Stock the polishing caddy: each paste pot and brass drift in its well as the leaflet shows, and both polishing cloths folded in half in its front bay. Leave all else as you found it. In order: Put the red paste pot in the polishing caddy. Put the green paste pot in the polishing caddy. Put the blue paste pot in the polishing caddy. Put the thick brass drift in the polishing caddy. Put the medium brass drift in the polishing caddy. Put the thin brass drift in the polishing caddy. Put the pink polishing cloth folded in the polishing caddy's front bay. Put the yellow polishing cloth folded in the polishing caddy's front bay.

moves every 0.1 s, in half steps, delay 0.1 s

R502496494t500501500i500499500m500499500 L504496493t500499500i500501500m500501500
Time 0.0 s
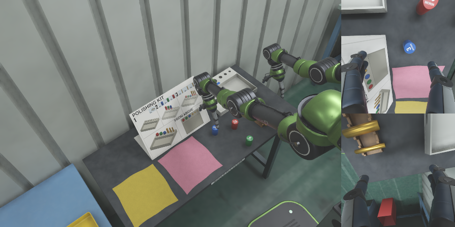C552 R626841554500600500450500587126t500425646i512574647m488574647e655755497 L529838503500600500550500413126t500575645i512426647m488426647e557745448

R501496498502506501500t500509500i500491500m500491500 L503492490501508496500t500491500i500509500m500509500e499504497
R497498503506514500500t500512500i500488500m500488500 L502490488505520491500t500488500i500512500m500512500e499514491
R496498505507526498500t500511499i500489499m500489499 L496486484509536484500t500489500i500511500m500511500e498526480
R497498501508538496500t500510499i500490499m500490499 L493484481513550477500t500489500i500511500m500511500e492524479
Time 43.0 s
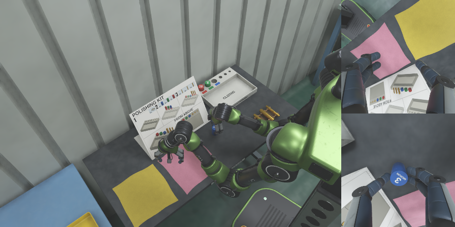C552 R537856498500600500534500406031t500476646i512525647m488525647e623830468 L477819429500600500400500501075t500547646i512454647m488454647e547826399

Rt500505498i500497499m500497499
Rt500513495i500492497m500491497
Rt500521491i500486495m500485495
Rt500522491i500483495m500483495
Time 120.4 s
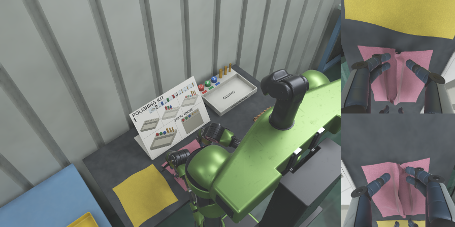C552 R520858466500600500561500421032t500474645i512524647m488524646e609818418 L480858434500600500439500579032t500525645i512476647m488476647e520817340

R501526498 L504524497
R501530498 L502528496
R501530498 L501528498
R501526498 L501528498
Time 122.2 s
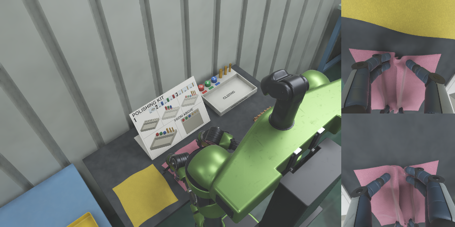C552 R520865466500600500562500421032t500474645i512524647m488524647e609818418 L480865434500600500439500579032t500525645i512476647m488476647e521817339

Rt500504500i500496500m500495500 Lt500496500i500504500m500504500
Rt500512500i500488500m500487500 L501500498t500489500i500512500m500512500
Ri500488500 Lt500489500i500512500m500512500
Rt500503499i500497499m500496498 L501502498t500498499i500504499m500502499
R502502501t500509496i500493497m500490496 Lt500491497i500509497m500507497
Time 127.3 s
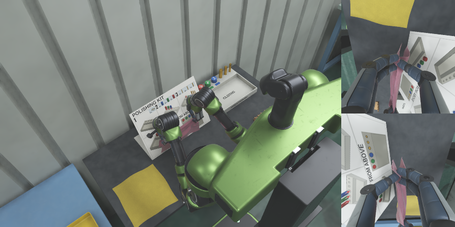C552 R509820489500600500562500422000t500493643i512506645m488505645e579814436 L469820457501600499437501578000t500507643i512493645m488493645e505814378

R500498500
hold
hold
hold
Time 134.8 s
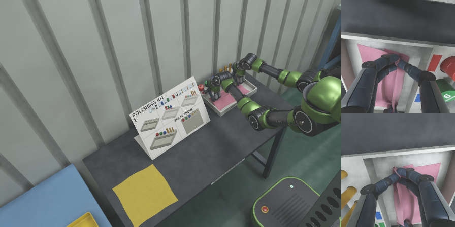C552 R579862590501600500560500420000t500493643i512506645m488505645e656795519 L539862558500600500439500579000t500507643i512493645m488493645e588797466

R499502502
hold
hold
hold
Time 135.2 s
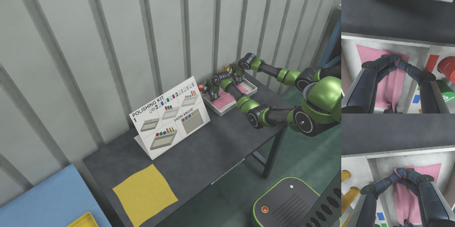C552 R579863591500600500560500420000t500493643i512506645m488505645e654793520 L538863559500600500439500579000t500507643i512493645m488493645e587795468

Rt500508496i500494497m500494497 Lt500492496i500506497m500507497
Rt500500499i500501499m500501499 Lt500500499i500499499m500500499
Rt500491501i500509501m500510501 Lt500509502i500492501m500492501
Rt500488503i500512502m500512502 Lt500512503i500489502m500489502
Rt500488503i500511502m500512502 Lt500511503i500490502
Rt500494501m500510501 L501498498t500506501i500495501m500495501
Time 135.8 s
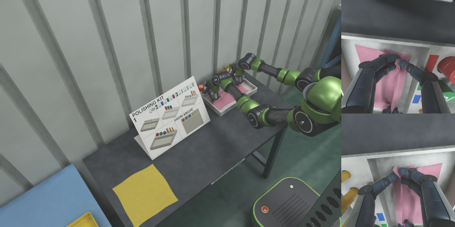C552 R579863591500600500560500420009t500486644i512512645m488512645e654793520 L538863559500600500439500579009t500514645i512487646m488487646e587795468

Rt500498500m500507501 Lm500498500
Lt500502500
hold
hold
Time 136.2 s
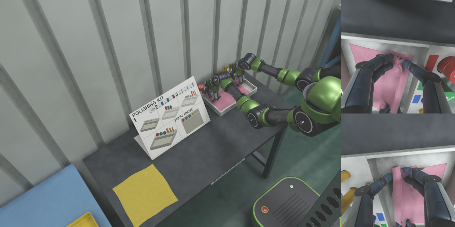C552 R579863591500600500560500420022t500480645i512518646m488521646e654793520 L538863559500600500439500579019t500519645i512483647m488482647e587795468

Rm500501501 Li500499500
Rt500501500m500501500
Rt500505498i500496499m500497499
R501498498503500503500t500508497i500494498m500494498
R502498496508500508500t500508497i500493498m500493498
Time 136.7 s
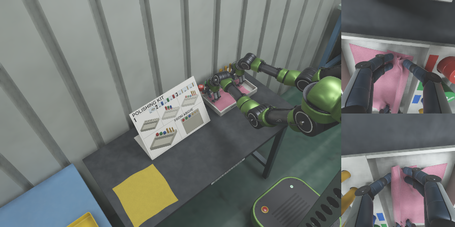C552 R579863591500600500560500420018t500483644i512517646m488519646e654793520 L538863560500600500439500579020t500519645i512482646m488482647e587795468

R503496497513500510500t500505499i500496499
R504494495519500515500t500501500m500498500
R505494494521500516500t500498502i500500501m500500501
R505494494521500516500i500501501m500501501
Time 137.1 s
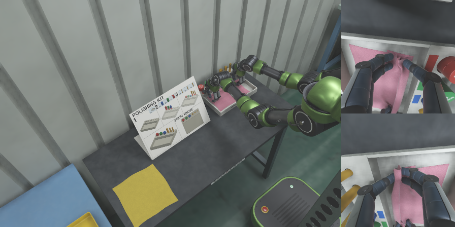C552 R579863590495600507560509421007t500489643i512512645m488514645e657797517 L538863560500600500439500579020t500519645i512482646m488482647e587795468

R504494495517500512500t500498501m500501501
Rt500499501
R501496498505500504500t500499501i500501501
hold
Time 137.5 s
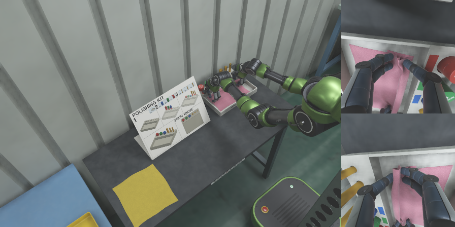C552 R579862590489598515559519422010t500486645i512513646m488515646e662802512 L538863559500600500439500579020t500520645i512482646m488482647e587795468

hold
hold
R503498499 Lt500500501
hold
hold
R503498499 Lt500500499
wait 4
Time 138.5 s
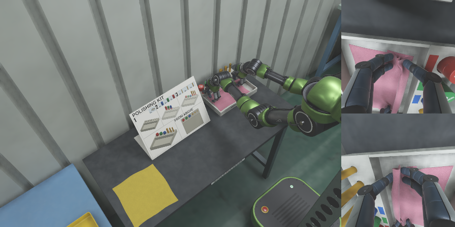C552 R579862590488598516559520422011t500486645i512514646m488515646e662802512 L538863560500600500439500579020t500519645i512482646m488482647e587795468

Rt500503499i500497499m500498500 Lt500496500i500505500m500505500
R503500499t500508497i500494498m500494498
Rt500513494i500490496m500490496 L501496498i500505500m500505500
R503502499t500512495i500490497m500490497 Lt500496500i500504500m500504500
Lt500498499i500502499m500503499
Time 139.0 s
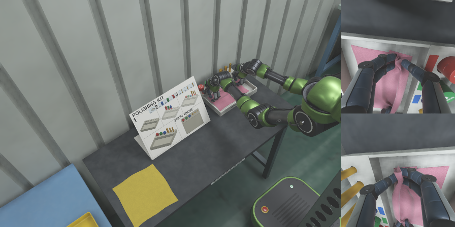C552 R579862590488598516559520422000t500494642i512508644m488509644e663802512 L538863560500600500439500579011t500515645i512487647m488487647e587795468

Lt500492497i500506497m500507497
Rt500506498 Lt500487495i500510496m500511496
Rt500504499i500495498m500497499 Lt500488495i500510497m500510496
Rt500503499
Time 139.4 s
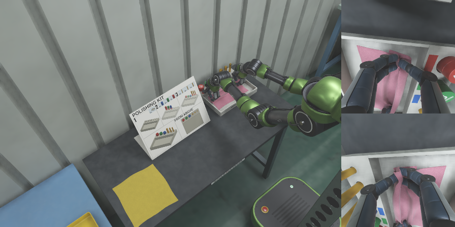C552 R579862590488598516559520422000t500495642i512508645m488508644e663802512 L538863560500600500439500579000t500509643i512492644m488492645e587795468

Rt500502500i500497499m500499500 Lt500492497i500506498
Rt500500501i500498500m500500501 Lt500494497i500505498m500506498
Rm500499500 Lt500493497
Rt500506497i500493497m500495498 Lt500491496i500507497m500508497
Rt500510495i500490496m500492497
Rm500492497 Lt500490496
Li500508497
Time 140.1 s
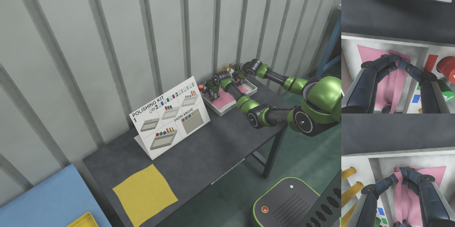C552 R579862590488598516559520422000t500495643i512508646m488508645e663802512 L538863560500600500439500579000t500509643i512493645m488493645e587795468

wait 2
R502484496498500499500 L503486497m500509497
R502472496497500497500 L504474495
R502460496494498495500 L505462494
R502452495492498494500 L509454491m500509496
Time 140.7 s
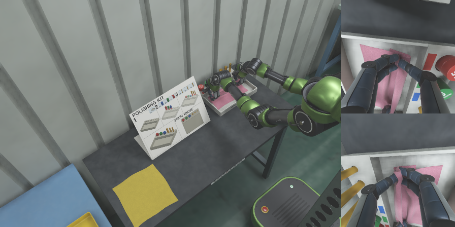C552 R579860590489598515559519422000t500495643i512507646m488507645e662802512 L538861559500600500439500579000t500509643i512493645m488493646e587795468

R511444485490500493500 L514444482t500489495i500508497
R519432476489500491500 L520434474
R526424466485500489500 L529426465
R531420459484500486500 L532420457
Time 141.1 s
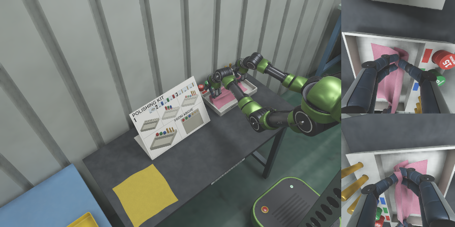C552 R581852588493599510560512421000t500495643i512507646m488507645e662802513 L540852557500600501439500579000t500509643i512493645m488493646e589798465

R536418453485500489500 L537418451498502499500
R539420447487500490500 L540418445
R543422443491500491500 L546420442
R548424436 L550424437
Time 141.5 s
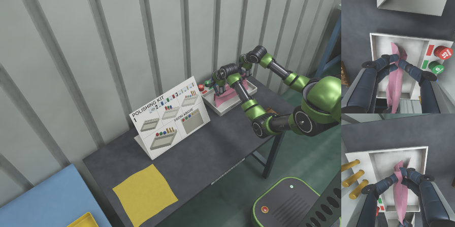C552 R586840581498600502561503421000t500495643i512507646m488507645e663803512 L545840550500600500440500580000t500509643i512493645m488493646e592802460

R552432431 L553432430
R557442427 L557440427
R557460425 L557460425
R557478425 L557478425
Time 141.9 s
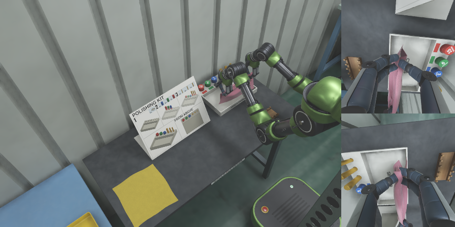C552 R593830572500600501561501421000t500495643i512507646m488507645e667806507 L552831541500600500440500580000t500509643i512493645m488493646e596807453

R556494429 L554494428
R548502436 L548502436
R533504456 L536504455
R520502474
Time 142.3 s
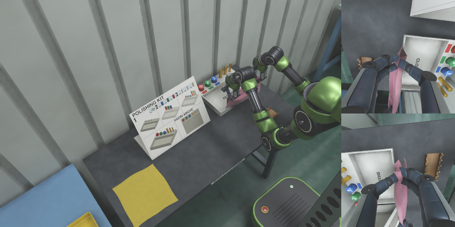C552 R602828560500600501561501421000t500495643i512507646m488507645e674811500 L561828529500600500440500580000t500509643i512493645m488493646e601812445

hold
R503500497
hold
hold
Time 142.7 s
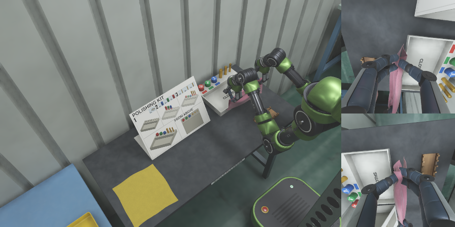C552 R604828558500600500561500421000t500495643i512507646m488507645e676812498 L563829527500600500440500580000t500509643i512493645m488493646e602813442

L502498496
hold
L502498496
R499500497 L502498496
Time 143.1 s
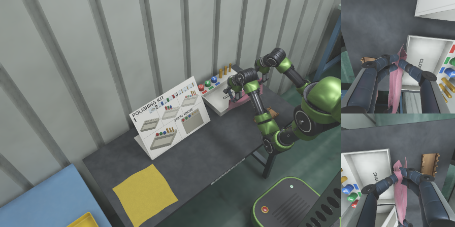C552 R604828558500600500561500421000t500495643i512507646m488507645e676812498 L563829527500600500440500580000t500509643i512493645m488493646e602813442

hold
hold
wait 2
R503524499 L500524500
R502550501 L499550502
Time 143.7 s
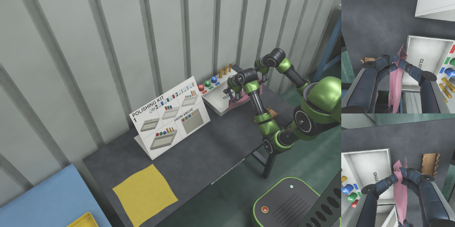C552 R603829558500600500561500421000t500495643i512507646m488507645e676812498 L563829527500600500440500580000t500509643i512493645m488493646e602813442

R498576505499500502500 L495578506
R492588512 L490588513502498501500
R482582527 L479582528
R470570543 L468568543
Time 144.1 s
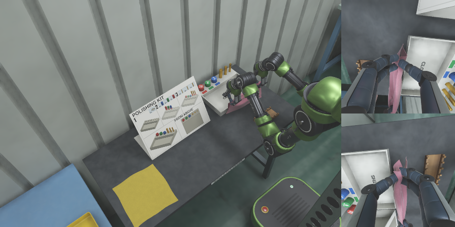C552 R603838559500600500561500421000t500495643i512507646m488507645e678813497 L562838528500600500440501580000t500509643i512493645m488493646e603814439

R458552556 L457552557
R452542564 L452544564
R448536567 L448536567
R450532568 L449534565
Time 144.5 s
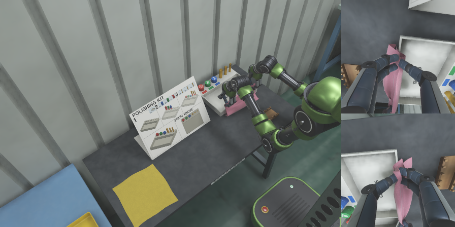C552 R597848566500600500561500421000t500495643i512507646m488507645e674811500 L556848535500600500439500579000t500509643i512493645m488493646e601812444

R452532564 L453532562
R454534558 L454534558
R459536552 L459536554
R464538547 L463538549
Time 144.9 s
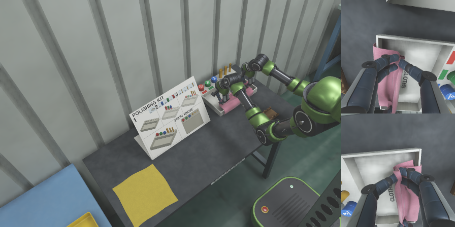C552 R590853576500600500561500421000t500495643i512507646m488507645e667806508 L550853544500600500439500579000t500509643i512493645m488493646e595807453

R468536543 L468536543
R471534540 L470534537
R473528536 L474528534
R476522533 L475522532
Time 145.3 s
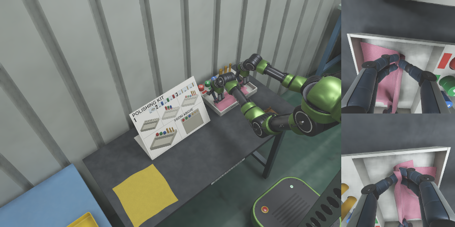C552 R584860584500600500561500421000t500495643i512507646m488507645e661800514 L543860553500600500439500579000t500509643i512493645m488493646e591801461

R483514523 L483514523
hold
L497502503
hold
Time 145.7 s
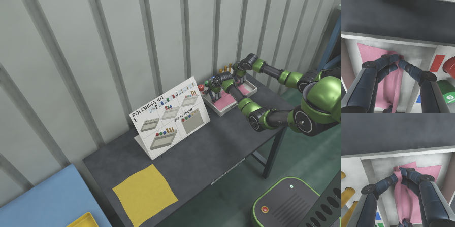C552 R580863589500600500561500421000t500495643i512507646m488507645e657796518 L540863558500600500439500579000t500509643i512493645m488493645e588797466

hold
hold
hold
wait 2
L500500500
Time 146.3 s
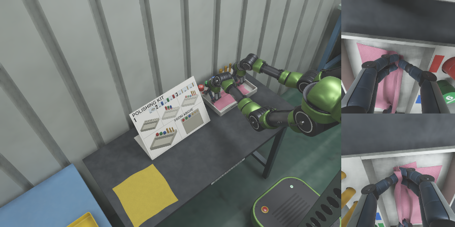C552 R580863589499600500561500421000t500495643i512507646m488507645e656796518 L539863558500600500439500579000t500509643i512493645m488493645e588797466

hold
hold
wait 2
R507498490 L506496492
R514496482 L510494487
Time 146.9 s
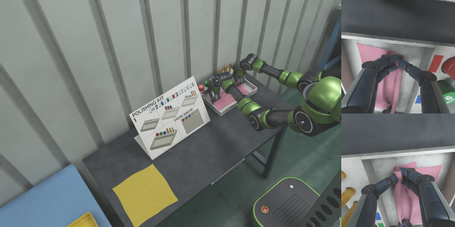C552 R580863589499600500561500421000t500495643i512507646m488507645e656796518 L539863558500600500439500579000t500509643i512493645m488493645e588797466

R520496474 L515494481499502502500
R522496470 L519494478
R523496469 L519496476
R525498469 L519496478500500500500
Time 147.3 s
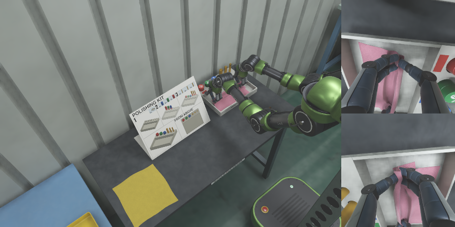C552 R583862585499600500561500421000t500495643i512507646m488507645e659799515 L541862555499600500440500580000t500509643i512493645m488493645e590799464

R525498469 L517498477
R523498473 L516498479
R516500479 L512500483
hold
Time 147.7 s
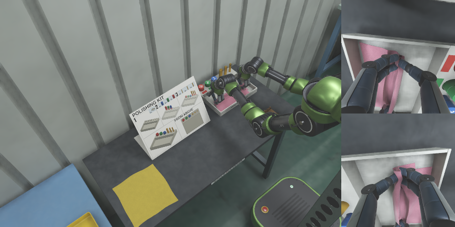C552 R586862581499600500561501421000t500495643i512507646m488507645e663803511 L543862553500600500439500580000t500509643i512493645m488493645e592802460

R505500494499500497500
hold
hold
hold
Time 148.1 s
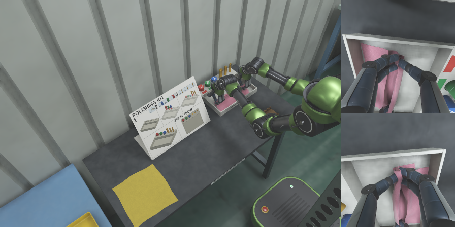C552 R587862580500600500561500421000t500495643i512507646m488507645e664804510 L544862552500600500439500580000t500509643i512493645m488493645e592803459

R500498500 L501498498t500490495
R499498502t500502498i500497498m500499499 L500498500t500496498i500501498m500502498
R497498503t500489501i500509500m500510501 L497498503t500509501i500490501m500490501
R496498505t500480503i500518501m500518502 L496498505t500517502i500482501m500482501
R496498505t500480503i500518502m500517502 L495498506t500518502i500482502m500482501
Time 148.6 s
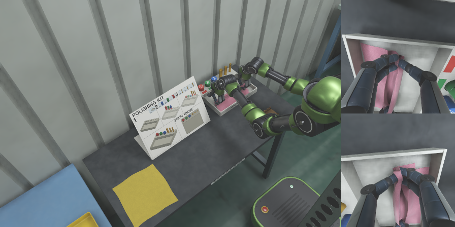C552 R587862580500600500561500421000t500493643i512509645m488509645e664803511 L544862552500600500439500580001t500510643i512491645m488491645e592803459

R495498506 L495498506t500511501i500489501
R497498507i500505500 L495496506m500495500
R497498507 L495496506
R495498506 L495498506
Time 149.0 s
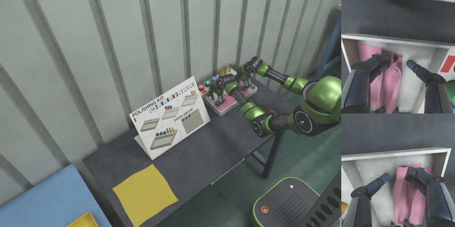C552 R586862582501600500561499421035t500473646i512525647m488525647e663802512 L543862553500600500439500580035t500527645i512475647m488474646e591802461

R495498506 L495498506
R493496510 L494498508
R492496512 L493498510
R489496515 L493498510
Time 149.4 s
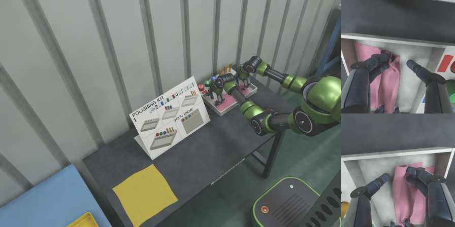C552 R585862583501600500561499421036t500473646i512526647m488526647e661801513 L542862554500600500439500580035t500527645i512475647m488474646e590800462

R486496516 L493498510
R486496518 L491498509
R487498518 L491498511
R487496518 L491498511
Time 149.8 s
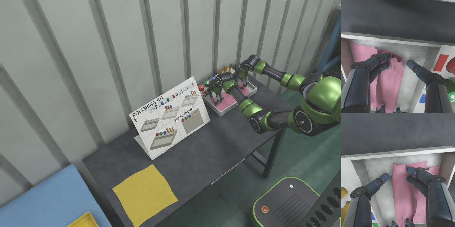C552 R583862585501600500561499421036t500473646i512526647m488526647e659799515 L541862556500600500439500580035t500527645i512475647m488474646e589799464

R487498518 L493498510
R486496518 L494498508
R489498515 L494498508
R491498509
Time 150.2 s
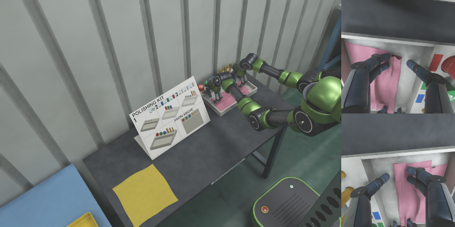C552 R581862588501600500561499421036t500473646i512526647m488526647e656796518 L539862558500600500439500580035t500527645i512475647m488474646e588797466

hold
L501498498
hold
hold
hold
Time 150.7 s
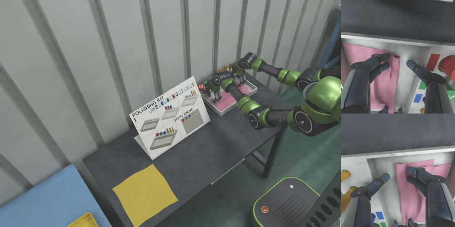C552 R579862590500600500561500421035t500473646i512526647m488526647e655794520 L539862559500600500439500580036t500527645i512474647m488474646e587796467

R505476494t500495500i500504500m500504500 L504478495t500504500i500495500m500496500
R509454491t500488500i500510500m500510500 L507456490t500510500i500490500m500490500
R511430485 L510432487
R515416481t500494500 L515416481i500494500
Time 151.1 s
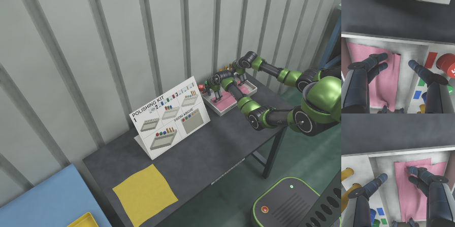C552 R579858590500600500561500421049t500466646i512532647m488532647e655795519 L539859558500600500439500580048t500533645i512468647m488468646e588796467

R523404469t500499500 L522402470
R534400454 L534400454
R551420429500500500500 L549420430
R565448408 L563446408
